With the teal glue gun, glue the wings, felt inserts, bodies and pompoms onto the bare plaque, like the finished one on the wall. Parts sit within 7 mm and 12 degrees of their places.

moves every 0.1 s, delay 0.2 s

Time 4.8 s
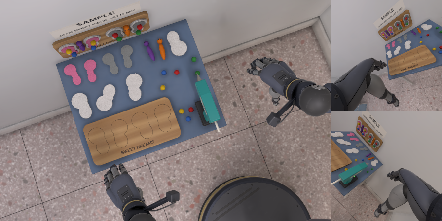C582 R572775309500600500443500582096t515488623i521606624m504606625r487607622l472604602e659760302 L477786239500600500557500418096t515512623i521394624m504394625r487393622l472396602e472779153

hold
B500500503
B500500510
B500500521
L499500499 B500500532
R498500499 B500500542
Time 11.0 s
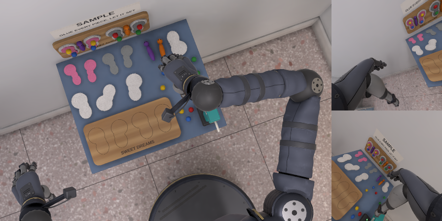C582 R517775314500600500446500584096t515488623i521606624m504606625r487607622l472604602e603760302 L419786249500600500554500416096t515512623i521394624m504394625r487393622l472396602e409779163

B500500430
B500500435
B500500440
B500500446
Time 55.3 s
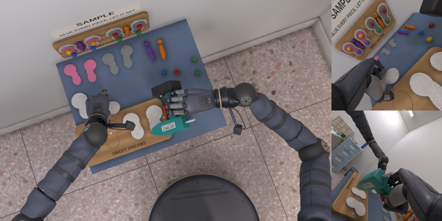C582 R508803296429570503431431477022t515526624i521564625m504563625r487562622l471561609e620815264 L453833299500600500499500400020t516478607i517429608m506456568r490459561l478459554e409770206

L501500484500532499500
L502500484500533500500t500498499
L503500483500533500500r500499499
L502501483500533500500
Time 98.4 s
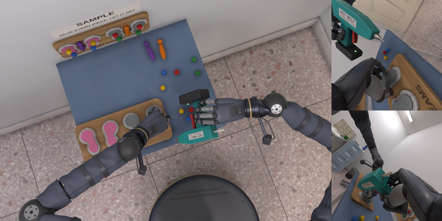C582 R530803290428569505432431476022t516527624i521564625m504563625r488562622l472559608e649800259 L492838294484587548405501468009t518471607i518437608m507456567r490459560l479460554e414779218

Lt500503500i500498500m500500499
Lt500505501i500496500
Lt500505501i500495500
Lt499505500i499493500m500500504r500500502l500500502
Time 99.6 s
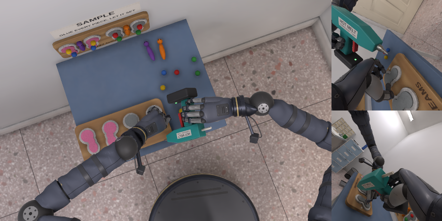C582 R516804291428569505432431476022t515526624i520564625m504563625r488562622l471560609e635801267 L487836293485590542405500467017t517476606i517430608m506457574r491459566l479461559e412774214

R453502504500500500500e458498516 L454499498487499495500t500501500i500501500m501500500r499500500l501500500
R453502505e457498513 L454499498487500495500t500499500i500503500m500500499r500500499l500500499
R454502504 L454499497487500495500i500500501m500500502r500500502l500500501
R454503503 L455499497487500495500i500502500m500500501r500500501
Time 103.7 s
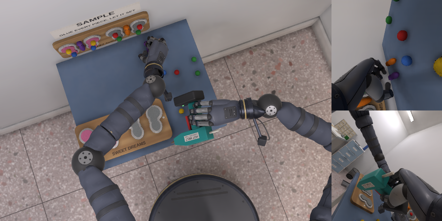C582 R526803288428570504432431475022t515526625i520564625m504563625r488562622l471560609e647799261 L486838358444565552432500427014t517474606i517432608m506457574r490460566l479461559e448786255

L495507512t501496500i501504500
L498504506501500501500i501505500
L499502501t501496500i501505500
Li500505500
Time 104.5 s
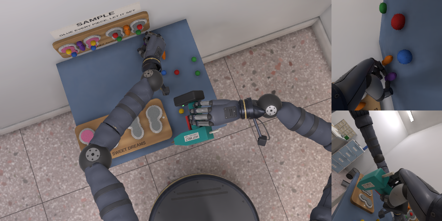C582 R526803289428570504432431475022t515526625i520564625m504563625r488562622l471560609e647799261 L483843363444564553432500427005t518469606i518440608m506457574r490460566l479461559e451788257

Lt501496498i501504497m500500497r500500497l500500498
L500499499t501493496i501507495
R498498501 L501496495m500500497r500500497l501500497
R496498502 L503493490t501492496i502509496m500500497r500500497l501499497
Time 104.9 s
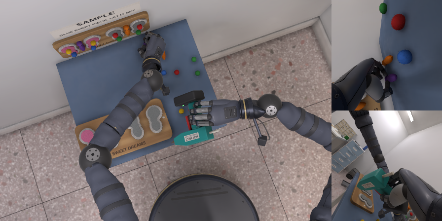C582 R526803289428570504432431475022t515526625i520564625m504563625r488562622l471560609e647799261 L483843363444564553432500427005t518469606i518441608m506457574r490460565l479461559e451788257

R495499503 L505489486m500500497e490492497
R496499504 L505486483m500500497r500500497l500500498
R496498504 L500482483m500500497r500500497l500500498
R495498503 L493480482
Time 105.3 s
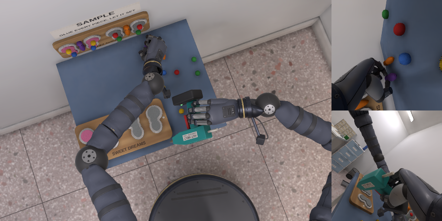C582 R525803289428570504432431475022t515526625i520564625m504563625r488562622l471560609e645799262 L485840359444564553432500427004t518468606i519440608m506457569r490460561l479460555e448786256

R495499502 L484485474500501499500m500500497r500499497l500499498
R495499503 L478493464
R495498503 L475498458499501500500
R495498503 L475499458m500499498r500499499l500499499
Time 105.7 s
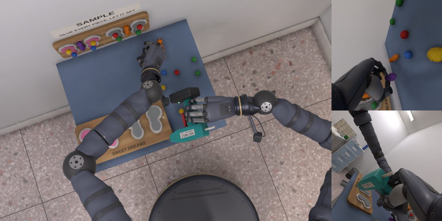C582 R523803291428570504432431475022t515526625i520564625m504563625r488562622l471560609e642800264 L481833348445564553431500428004t518468606i519440609m506456566r490459558l479460553e435782247

R496499503 L475501459500501500500e469495465
R496499503 L475501459500501500500e471494463
R495498503 L475500458500501500500m500499499r499499499e473493461
R495498503 L475500458500501500500
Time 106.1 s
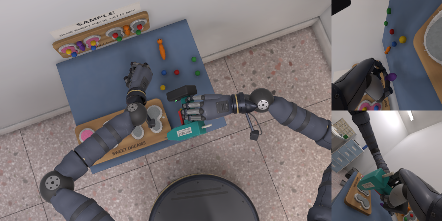C582 R520803293428570504432431475022t515526625i520564625m504563625r488562622l471560609e640800265 L470832330446564554430500429005t518468606i519440609m506456563r490458557l478459552e421781231

R496498503 L475500459
R496499504 L475500459499501500500
R495499503 L475500459
R495499503 L475500459500501500500
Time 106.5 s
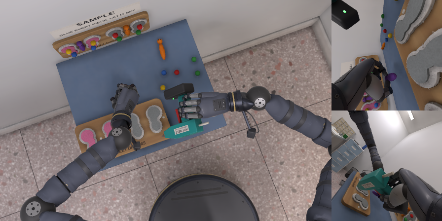C582 R518803295428570504432431475022t515526625i520564625m504563625r488562622l471560609e637800266 L459832312446564555429501430005t518468606i519440609m506455563r489458556l478458551e412777213

R496498503 L476501459500501500500
R496498503 L477503460
R496498503 L480507466500501501500
R496499503 L484511474
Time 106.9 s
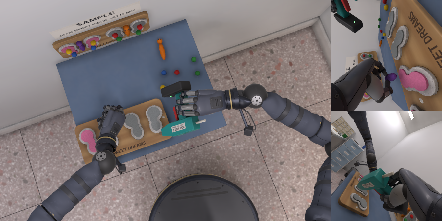C582 R516803296428570504432431475022t515526625i520564625m504563625r488562622l471560609e635800268 L448833294447564556428501431005t518468606i519440609m506455563r489458556l478458551e407772192

R497499502 L491508486499501500500
L497503496
Ri501485495m501492497r499497499 L500500500
hold
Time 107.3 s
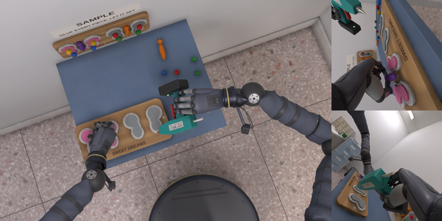C582 R514803297428570504432431475022t515526625i520564625m504563625r488562622l471560609e633800268 L443836285448564556427500432005t518468606i519440609m506455563r489458556l478458551e407769184

L500500500
L500504499
L500508499t501495497i501507496
R501499500 L500507499t500498499i500503499
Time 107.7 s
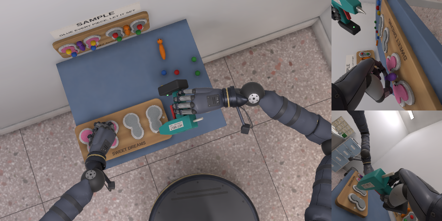C582 R514803297428570504432431475022t515526625i522564625m505563625r486562622l472560609e633800268 L443836285448564556426500432005t518468606i519440609m506455563r489458556l478458551e407769184

L501504500t500501500i500499500
Lt500503500i500498500
Lt500504501i500496500
Lt500505501i500494500
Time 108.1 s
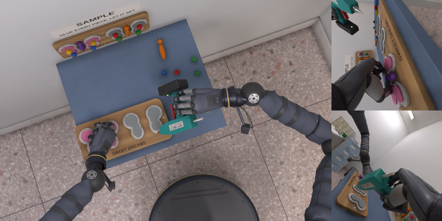C582 R514803297428570504432431475022t515526625i522564625m505563625r486562622l472560609e633800268 L443838285448564556426500432005t518468607i518440609m506455563r489458556l478458551e407770185

Lt499505500i499492500m500501505r500501502l500501502
Lt499505500i498492500m500502507r500502506l501503503
R500499501 L500500499500500500500i498493500m500501508r500500505l501502505
R498500504500501500500 L500493499t500503500m500500506r500501503l501501503
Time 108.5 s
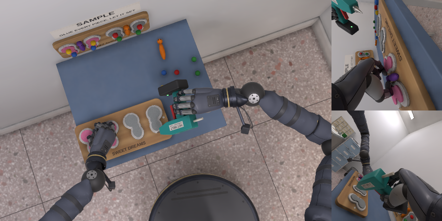C582 R514803297428570504432431475022t515526625i522564625m505563625r486562622l472560609e633800268 L443838285448564556427500432012t517473606i518436607m506456565r490458557l478459552e407770185

R497502507 L502487500499500499500m500500505r500500502l500500502
R496503508 L510487505496502496500t500500501i500501500r500500502l500500502
R496503509 L519491510492505493500t500498500i500503500r500500502
R496504509 L524495513489507491500t500497500r500500502
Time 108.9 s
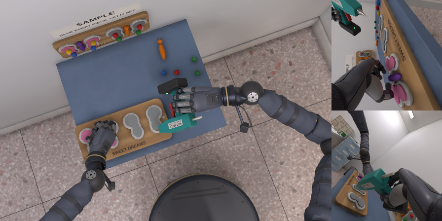C582 R513804300429570505431431476022t515526625i522564625m505563625r486562622l472560609e631801269 L444835285449566555426500432017t517476606i517430608m506456573r490459562l478461556e407769185

R495504508 L525496514487508490500i500502500r500500502l501500502
R494505507500501500500 L525497513486508489500e501498527
R494505507 L525498512485508489500e503498530
R494505506 L525498513485508490500r500501501e505500533
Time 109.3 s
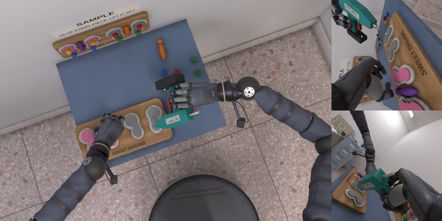C582 R511806303428570505431431476022t515526625i522564625m505563625r486562622l472560609e628802270 L453834290462578549421500439013t517473606i517433608m506457574r490459564l478461558e407770191

R494505506 L526499513485508490500e506501533
R494506504 L525498513485508491500e509498537
R493507502 L525498513484508492500e511499538
R493507501500501500500 L526499513484508492500
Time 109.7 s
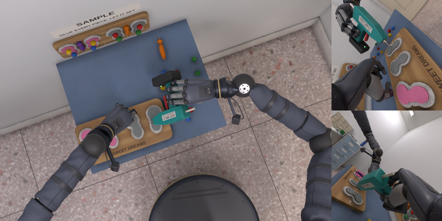C582 R508809306429570505431431477022t515526625i522564625m505563625r486562622l472560609e625803270 L464834295480592533414500449013t517473606i517433608m506457574r490460566l479461559e409770205

R493506501 L526501513484507492500
R493506500e495501501 L524504512485507493500
R493505499e495501500 L522505511488506495500
R496502498e497502500 L519498508493503497500
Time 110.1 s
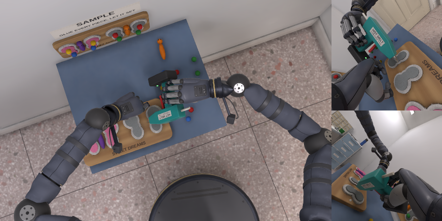C582 R505813307429570506431431477022t515526625i522564625m505563625r486562622l472560609e621805271 L477834301496599509408500461013t517473606i517433608m506457574r490460566l479461559e416772226

R499500498e500501500 L516490504
Re501500500 L510489501
L507492500
L504495500
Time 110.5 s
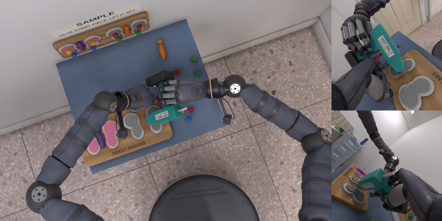C582 R503814307429570506431431478022t515526625i522564625m505563625r486562622l472560609e620806271 L484834304500600500406500465012t517473606i517434607m506457574r490460566l479461559e420772232

hold
Li499497501
hold
R501499498 L502497499
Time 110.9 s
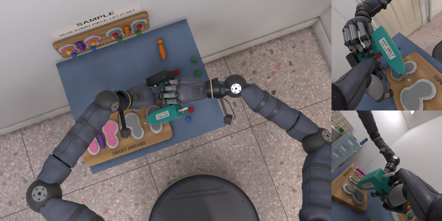C582 R503814307429570506431431478022t515526625i522564625m505563625r486562622l472560609e620805271 L485832304500600500406500465012t517473606i517435608m506457574r490460566l479461559e420772232

R511490498 L496500498i499497500
R523480497i499486496r501496499 L491503500501501500500
R533476489e534488494 L497500515503501501500i500498500
R538477480e541488489 L507496532506502502500i500501500
R536485474e540491484 L514496542508503503500
